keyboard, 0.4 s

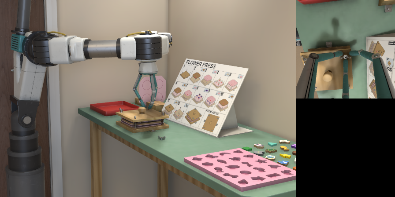R 1 446 2112, 0 100 0, 99 0 -11, 23, tips 0 -17 200, 17 10 199, -15 9 200. Base. Camera 518, 0 19 98, 100 0 0

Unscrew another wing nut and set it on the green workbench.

> x14 thumb 0 7 0 index -4 -3 0 middle 5 -3 0
